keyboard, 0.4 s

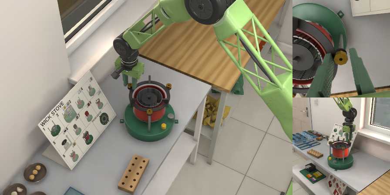R -61 1273 1176, 0 100 0, -88 0 47, 30. Base. Camera 1445, 0 75 66, 100 0 0

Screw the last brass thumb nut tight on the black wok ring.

> r1 q34
